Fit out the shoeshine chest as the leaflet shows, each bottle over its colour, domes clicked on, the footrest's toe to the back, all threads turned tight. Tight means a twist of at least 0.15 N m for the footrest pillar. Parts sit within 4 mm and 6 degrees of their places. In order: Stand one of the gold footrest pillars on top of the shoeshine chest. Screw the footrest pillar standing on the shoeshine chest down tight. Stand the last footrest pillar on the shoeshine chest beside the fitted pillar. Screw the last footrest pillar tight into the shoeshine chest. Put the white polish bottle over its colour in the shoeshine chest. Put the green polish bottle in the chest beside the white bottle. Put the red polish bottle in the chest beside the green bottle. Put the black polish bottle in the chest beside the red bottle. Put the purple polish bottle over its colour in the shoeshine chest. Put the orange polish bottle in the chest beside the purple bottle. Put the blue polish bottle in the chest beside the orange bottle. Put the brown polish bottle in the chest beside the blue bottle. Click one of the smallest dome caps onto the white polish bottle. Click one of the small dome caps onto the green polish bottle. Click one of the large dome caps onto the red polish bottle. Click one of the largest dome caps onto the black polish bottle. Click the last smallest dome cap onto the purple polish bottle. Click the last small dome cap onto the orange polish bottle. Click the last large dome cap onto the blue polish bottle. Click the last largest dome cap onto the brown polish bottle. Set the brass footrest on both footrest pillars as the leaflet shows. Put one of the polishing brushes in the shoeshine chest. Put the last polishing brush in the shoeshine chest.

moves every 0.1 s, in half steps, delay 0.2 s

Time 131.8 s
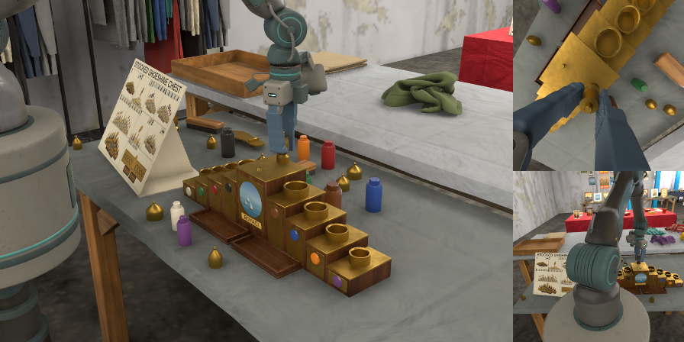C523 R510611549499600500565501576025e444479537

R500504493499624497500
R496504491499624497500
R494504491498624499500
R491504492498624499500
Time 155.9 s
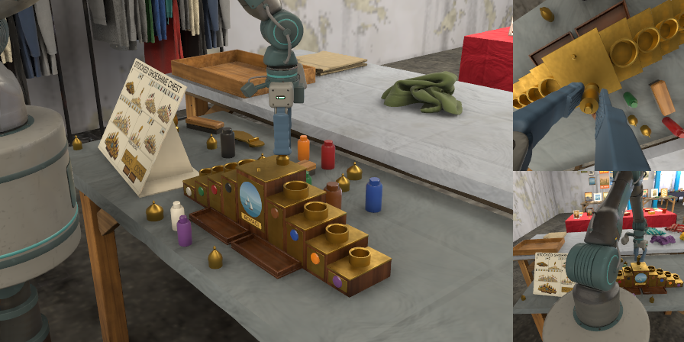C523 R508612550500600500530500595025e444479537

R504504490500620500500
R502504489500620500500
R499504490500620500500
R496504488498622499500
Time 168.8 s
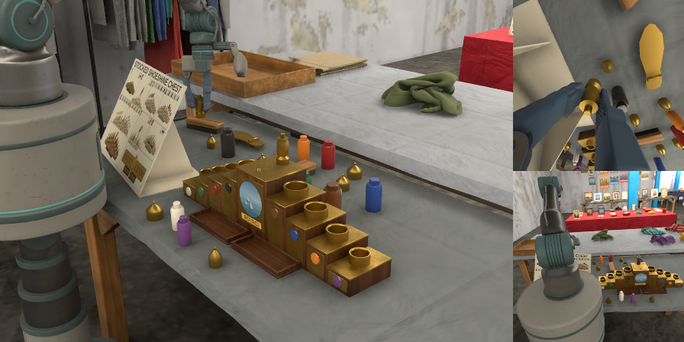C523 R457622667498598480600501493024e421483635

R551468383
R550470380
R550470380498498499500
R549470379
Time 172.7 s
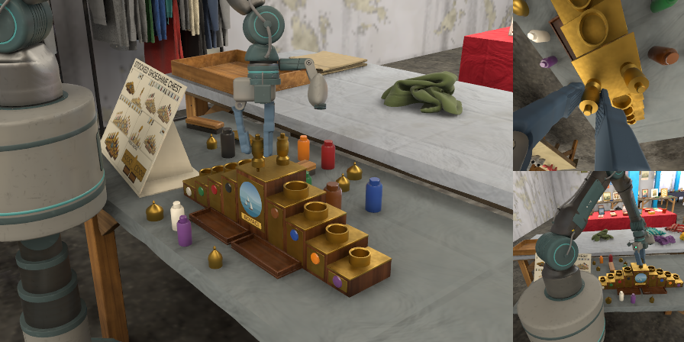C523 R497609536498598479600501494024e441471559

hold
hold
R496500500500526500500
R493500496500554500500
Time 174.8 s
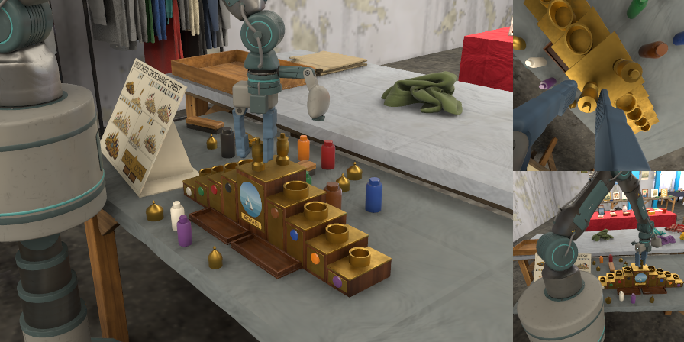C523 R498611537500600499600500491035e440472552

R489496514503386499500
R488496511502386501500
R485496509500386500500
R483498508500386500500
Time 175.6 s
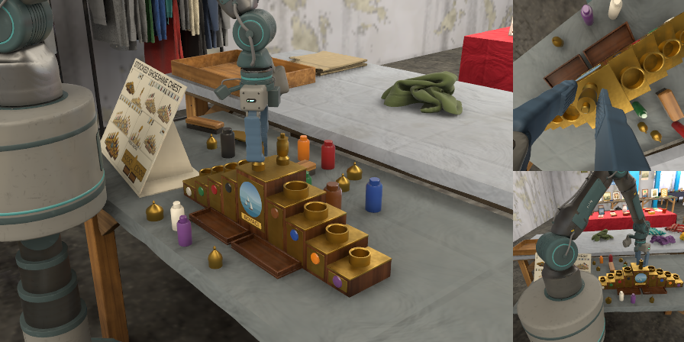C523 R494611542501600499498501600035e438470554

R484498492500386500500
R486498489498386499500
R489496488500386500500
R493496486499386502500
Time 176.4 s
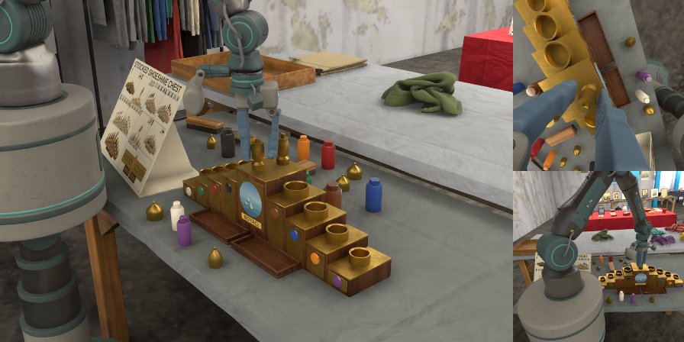C523 R490611537500600501401500487035e437469551

R509498494500386500500
R510498499500412500464
R504498500498456499500
R499496502498488499500
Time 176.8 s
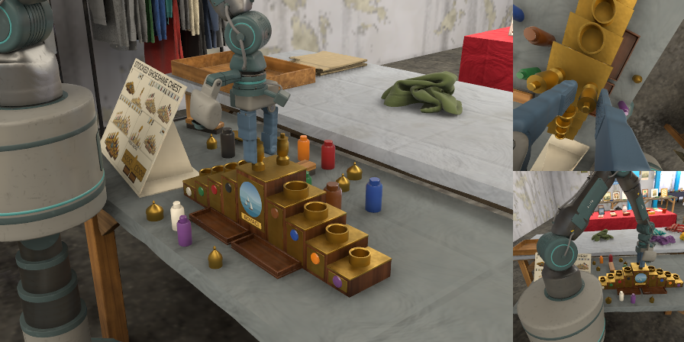C523 R492611535499600501442500418035e438470550

hold
hold
R497496501
R496496502501528498500
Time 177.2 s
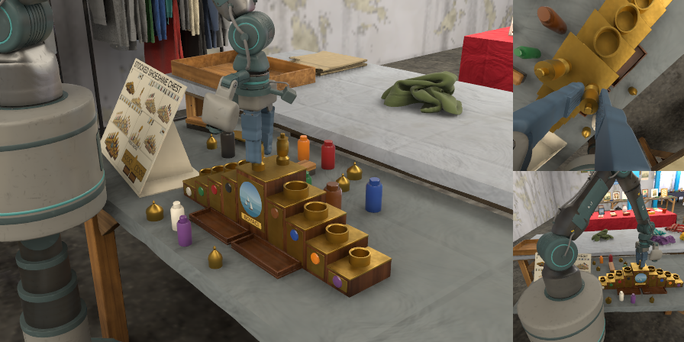C523 R492611535499600500452500412024e438470550

R491498506501574498500
R489500510500608500500
R491502511500618500500
R494502513500620500500
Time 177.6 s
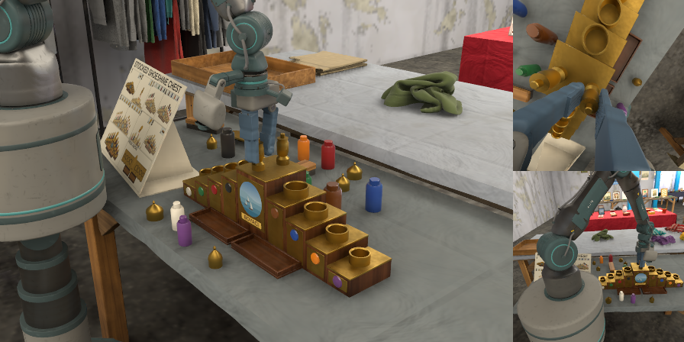C523 R491611536500600500418500443024e438470551

R496502514500622500500
R499502513503622499500
R501502513503620499500
R504502512501620498500
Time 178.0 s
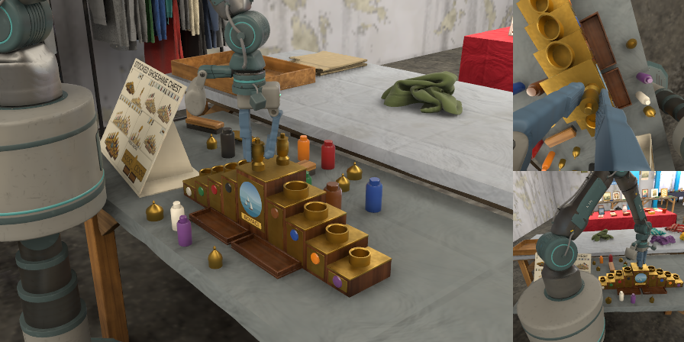C523 R491611538500600500404500528024e438469552

R508502510501620498500
R509502508501620498500
R510502504501620498500
R511502502501620498500
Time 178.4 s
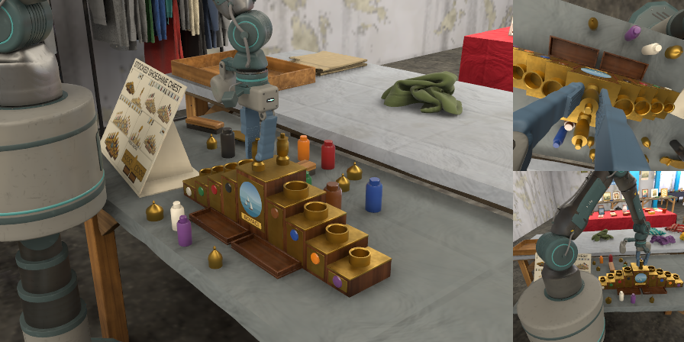C523 R493611540500600499461500592024e439470554

R510502499501620498500
R509502496499620497500
R509502494499622497500
R506502490499622497500
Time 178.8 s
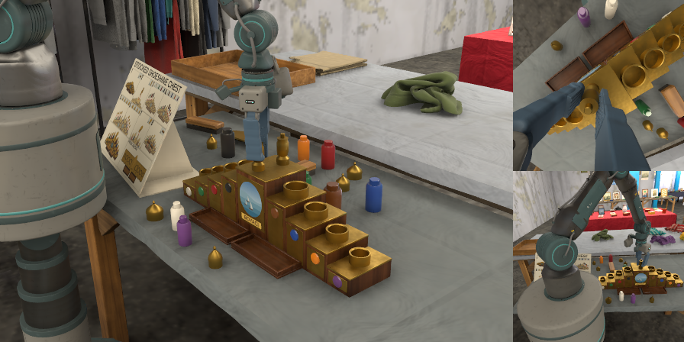C523 R495611540499600500546500589024e440471554

R505502489498620499500
R501502487498620499500
R499502487498620499500
R496502488498620499500
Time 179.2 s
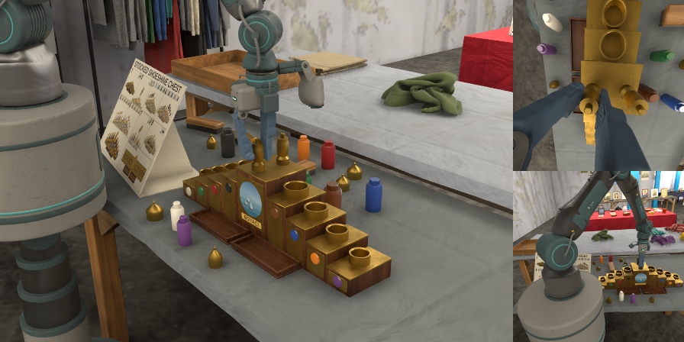C523 R497611538499600500598501520024e440472552

R493502488498620499500
R490502489498622499500
R488502490497622501500
R485502493499620502500
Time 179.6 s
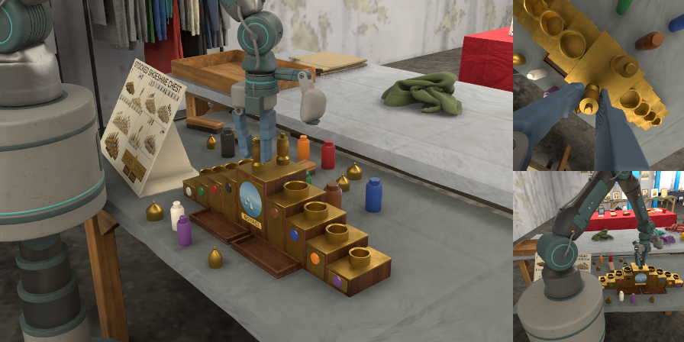C523 R496611536500600501577501437024e440472551

R484502495499620502500
R487502499499594502500
R491502499499548502500
hold
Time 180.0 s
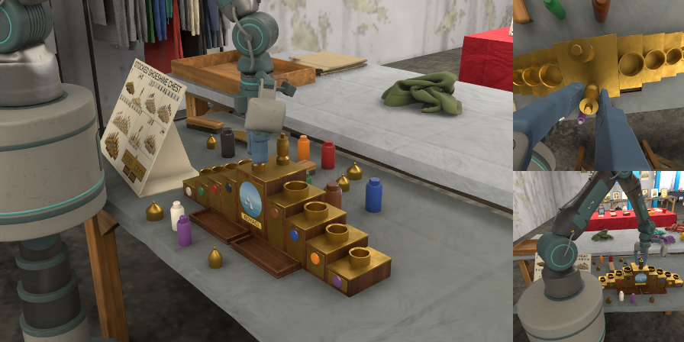C523 R494611535500600501507501400024e439471550

hold
hold
R497502501499498502511
hold
hold
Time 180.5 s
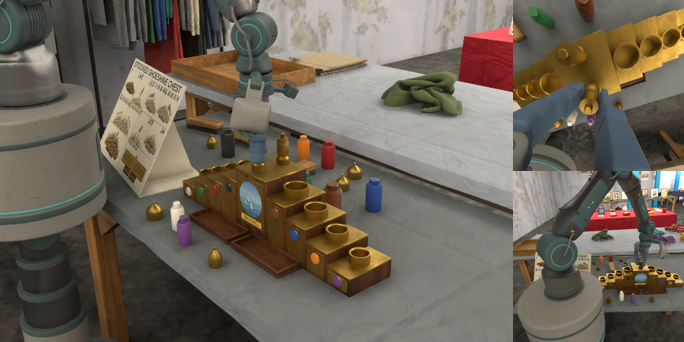C523 R494611535500600501501501400024e439471550

R496498502500500500500
R500494500500474500500
R506492499500426500500
R512492500500392500500
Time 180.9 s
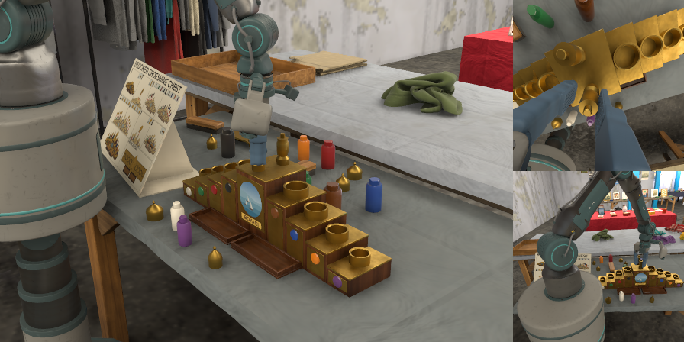C523 R494612534499600500508500400036e439472550

R513494506500380500500
R511496509501380498500
R506498513501380498500
R502498515501380498500
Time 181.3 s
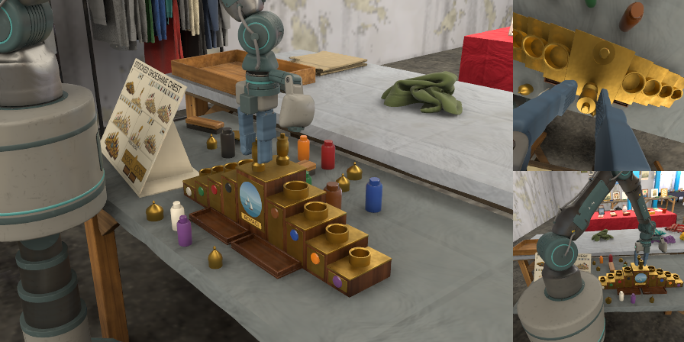C523 R497611535499600500579501439036e440472551

R501498517500380500500
R498496518500380500500
R494496517501380498500
R489498514501380498500
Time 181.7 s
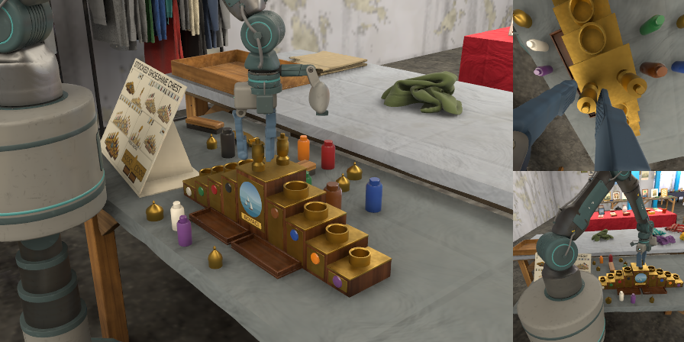C523 R498611539499600499597501522036e441472553

R485498512500380500500
R485496512500380500500
R483496508500380500500
R482498503500380500500
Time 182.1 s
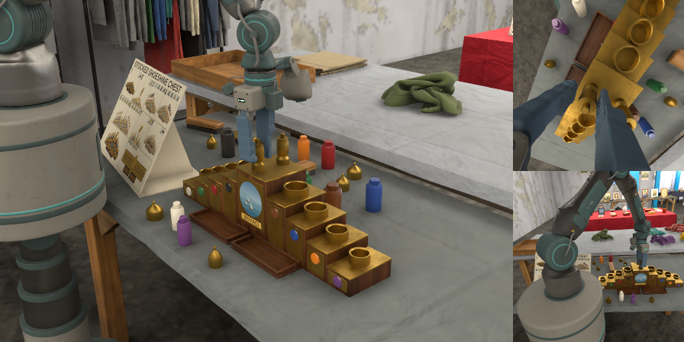C523 R496611541500600499544500590036e440471554

R481498500502380501500
R481498497502380501500
R483496494500380500500
R485498490500380500500
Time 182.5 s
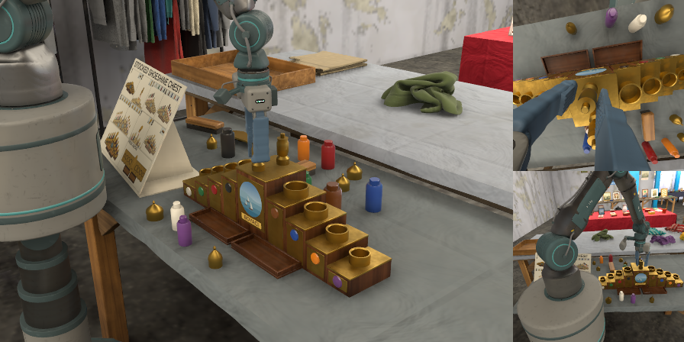C523 R492611541501600500459500591036e438469554

R487498487500380500500
R491498485500380500500
R495496485498380499500
R498496485498380499500
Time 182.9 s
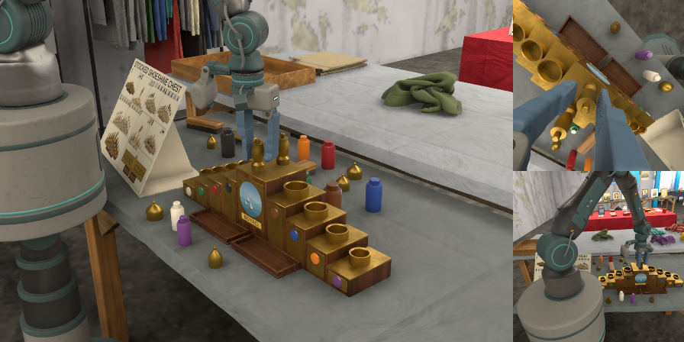C523 R490611539500600501403500526036e437469552

R501496484497380501500
R506498487499380502500
R510498495500380500500
R508498498500406500464
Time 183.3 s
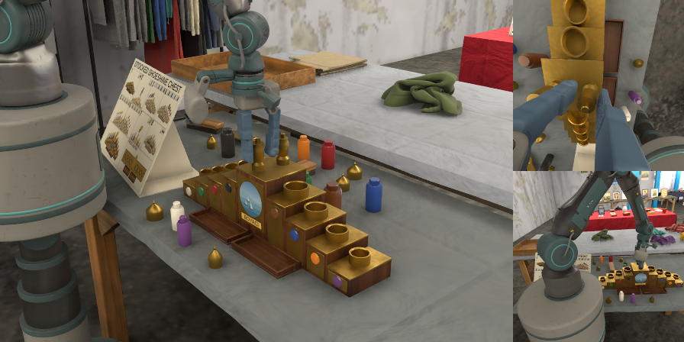C523 R491611535499600501419500442036e438470550

R503496499498454499500
hold
hold
R496498502501526498500
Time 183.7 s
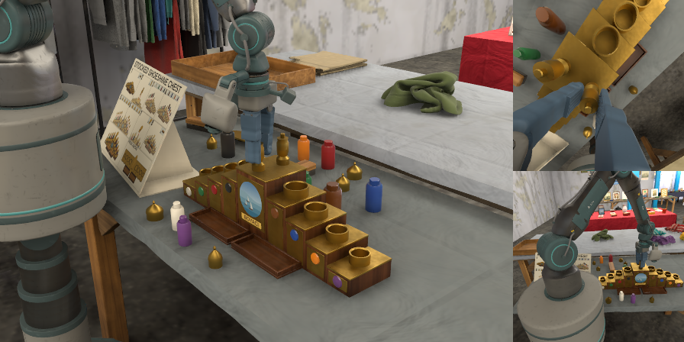C523 R492611535499600500450500413025e438470550

R494500506501574498500
R492500509500610500500
R492502512500620500500
R494502513500620500500
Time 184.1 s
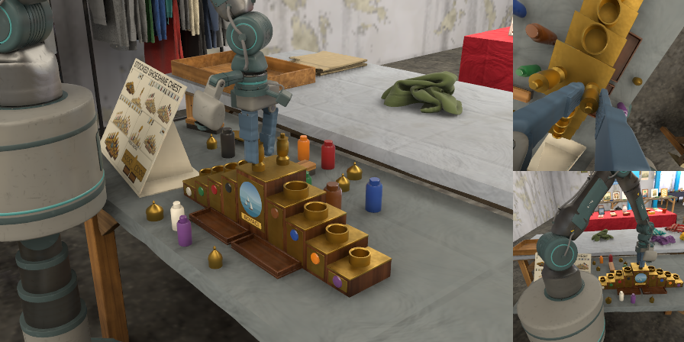C523 R491611536500600500417500444025e438470551

R497502512500622500500
R500502512500622500500
R502502511501622498500
R505502510501620498500
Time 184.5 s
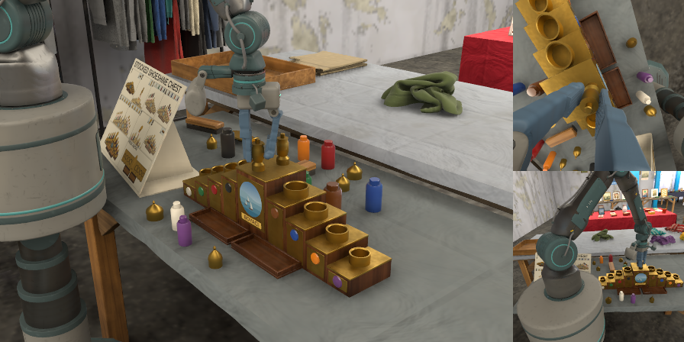C523 R491611539500600500404500529025e438470552

R506502509501620498500
R507502507501622498500
R510502504501622498500
R509502501501622498500
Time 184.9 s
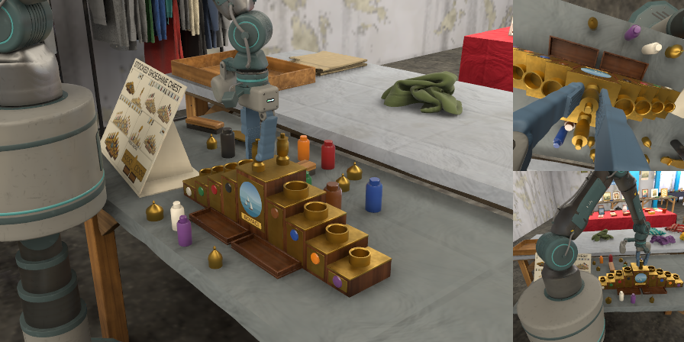C523 R493611541500600499462500592025e439470554

R510502499499622497500
R509502496499622497500
R507502493499620497500
R505502492499620497500
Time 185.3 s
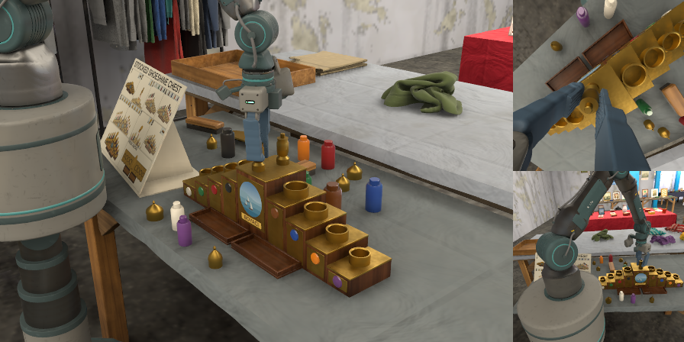C523 R496611540499600500548501588025e440471554

R504502490498622499500
R500502488498622499500
R498502489498622499500
R496502488498622499500
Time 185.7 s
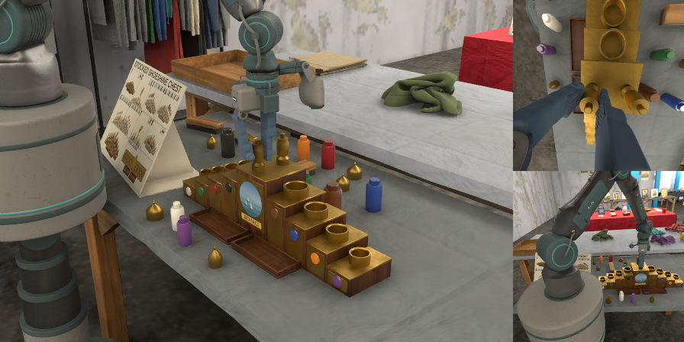C523 R497611538499600500598501519025e440472552

R493502488498622499500
R489502491497622501500
R488502492497622501500
R487502494497622501500
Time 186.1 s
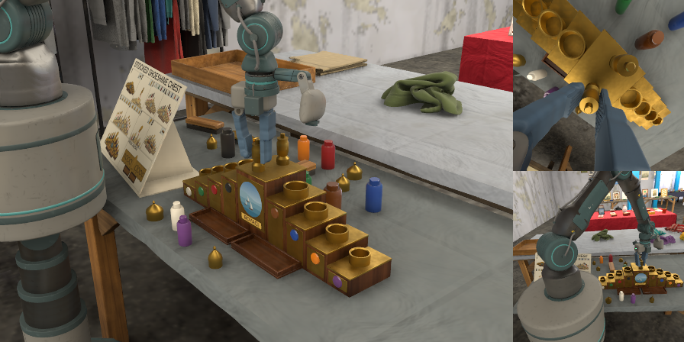C523 R496611535500600501577501436025e440472551

R485502498499622502500
R488502500499596502500
R493502500499548502500
hold
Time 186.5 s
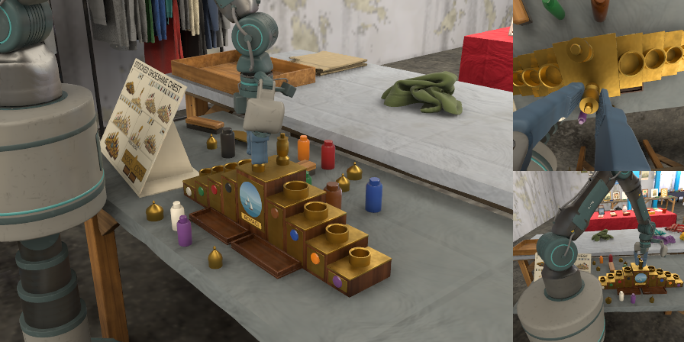C523 R494611534500600501505501400025e439471550

hold
R497502501500500500511
hold
hold
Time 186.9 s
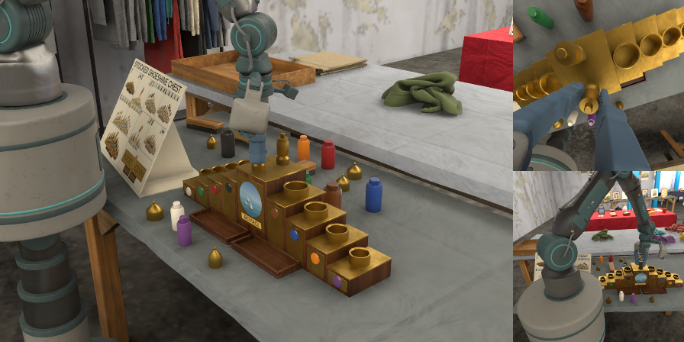C523 R494611534500600501500501400025e439471550

hold
R497496501500492500500
R503494499500450500500
R510492499498406499500
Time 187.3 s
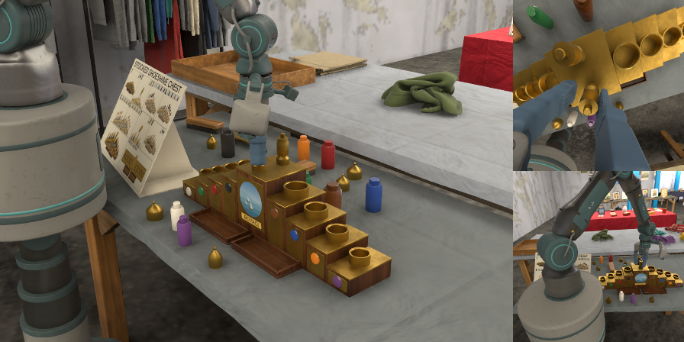C523 R494612534500600501502501400036e439472550

R512494503498384499500
R512496508500380500500
R509498513500380500500
R505498515500380500500
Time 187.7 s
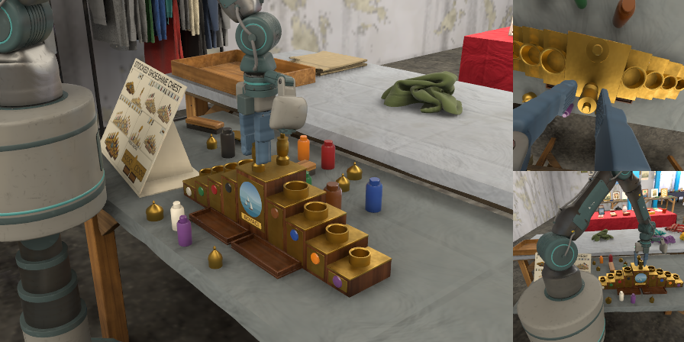C523 R497611535499600500571500429036e440472551

R502496515500380500500
R499496516500380500500
R496496517501380498500
R492498516501380498500
